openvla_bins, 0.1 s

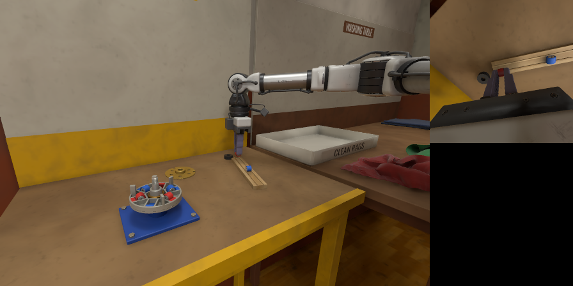R 82 25 730, 1 96 27, 19 26 -95, 13. Base. Camera 265, 0 -96 -26

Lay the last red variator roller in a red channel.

123 126 119 128 119 126 21 128 128 128
